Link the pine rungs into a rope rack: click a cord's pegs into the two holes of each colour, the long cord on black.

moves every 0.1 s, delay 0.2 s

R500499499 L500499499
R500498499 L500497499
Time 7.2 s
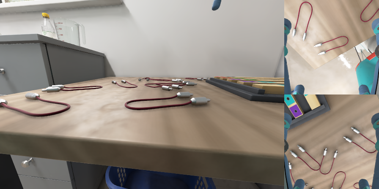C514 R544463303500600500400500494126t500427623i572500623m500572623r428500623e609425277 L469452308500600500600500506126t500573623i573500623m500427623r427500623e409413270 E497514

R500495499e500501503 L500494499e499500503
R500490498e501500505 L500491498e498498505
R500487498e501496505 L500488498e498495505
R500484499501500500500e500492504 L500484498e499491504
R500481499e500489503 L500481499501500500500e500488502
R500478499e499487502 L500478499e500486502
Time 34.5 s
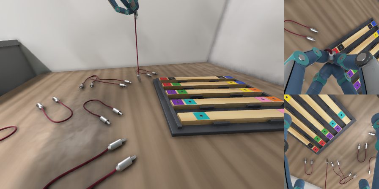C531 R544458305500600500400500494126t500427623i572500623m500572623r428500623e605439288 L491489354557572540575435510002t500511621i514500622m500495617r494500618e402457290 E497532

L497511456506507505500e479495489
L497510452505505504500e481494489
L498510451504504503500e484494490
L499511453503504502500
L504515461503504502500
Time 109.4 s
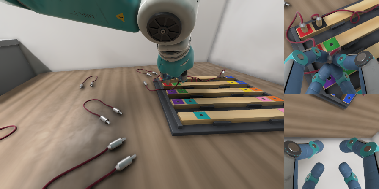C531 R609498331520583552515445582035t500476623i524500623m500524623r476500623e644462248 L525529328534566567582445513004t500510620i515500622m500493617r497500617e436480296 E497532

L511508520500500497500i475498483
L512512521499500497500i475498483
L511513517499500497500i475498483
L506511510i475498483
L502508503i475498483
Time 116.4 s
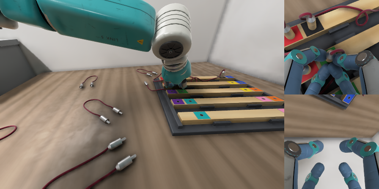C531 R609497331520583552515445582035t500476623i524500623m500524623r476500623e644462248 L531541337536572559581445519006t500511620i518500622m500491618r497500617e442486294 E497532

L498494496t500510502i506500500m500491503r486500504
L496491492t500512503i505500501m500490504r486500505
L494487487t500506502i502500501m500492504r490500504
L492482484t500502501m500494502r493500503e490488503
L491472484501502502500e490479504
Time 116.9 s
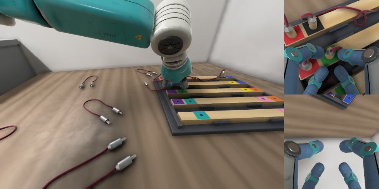C531 R609498331520583552515445582035t500476623i524500623m500524623r476500623e644462248 L530538336536572559581445519026t500522622i524500622m500482620r483500620e441485295 E497532

L491465486503506506500m500498501
L490469491506512512500
L489477498509518519500
L488487504511525526500
L487493506513531531500
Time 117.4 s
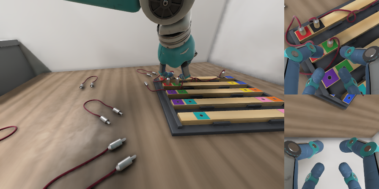C531 R609498331520583552515445582035t500476623i524500623m500524623r476500623e644462248 L525524329534573560589455504034t500524623i524500623m500476623r477500623e435470297 E497532

L486495508514534533500
L486495508513534534500
L485494508513535535500
L485494508512535535500
L485495508510535534500
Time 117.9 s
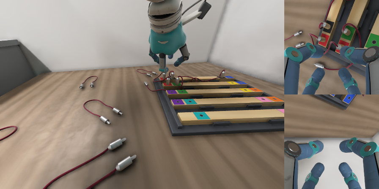C531 R609498331520583552515445582035t500476623i524500623m500524623r476500623e644462248 L518521332526576560587509451034t500524623i524500623m500476623r477500623e436456295 E497532

L486495508509536535500
L486495508509536535500
L486495507508536535500
L486497507506535534500e508482492
L487501508505533532500e510487493
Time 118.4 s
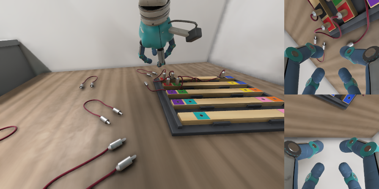C531 R609498331520583552515445582035t500476623i524500623m500524623r476500623e644462248 L509518338514578561506561421034t500524623i524500623m500476623r477500623e439440291 E497532

L491511507504528527500
L494522506503524523500
L497531506502518518500
L499535505502514513500
L500528503501509508500
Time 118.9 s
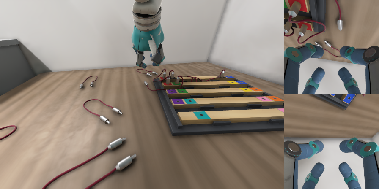C531 R609498331520583552515445582035t500476623i524500623m500524623r476500623e644462248 L503523341507579561441552438034t500524623i524500623m500476623r477500623e444438290 E497532

L500517501500505504500
L500507500500502502500
hold
hold
hold
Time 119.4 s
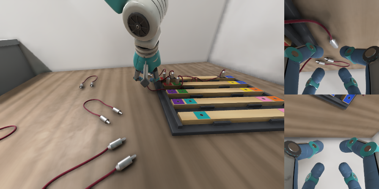C531 R609498331520583552515445582035t500476623i524500623m500524623r476500623e644462248 L503536343505579561425543450034t500524623i524500623m500476623r477500623e449446292 E497532

L500502503
L500507507
L500512512501499499500
L501515516
L501515515500499500500
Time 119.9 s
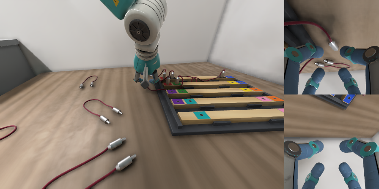C531 R609498331520583552515445582035t500476623i524500623m500524623r476500623e644462248 L503539347504579562426544449034t500524623i524500623m500476623r477500623e449450292 E497532

L500511511
L500507506
L500504503
hold
Lt500501501
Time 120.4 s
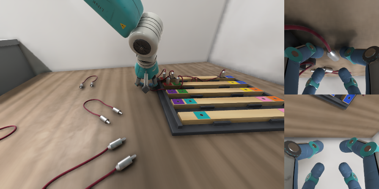C531 R609498331520583552515445582035t500476623i524500623m500524623r476500623e644462248 L503545352504579562426544449033t500523622i524500623m500476623r477500623e451457293 E497532

L500500500
hold
Lt500498501i496500500m500505500r504500500
L500501500t500490501i489500500m500512500r512500500
L500502499t500489501i489500500m500513500
Lt500494500i493500500m500505499r507500500
L500502499t500488491i480500487m500520486r519500487
L500503500t500475478i463500466m500534467r533500468
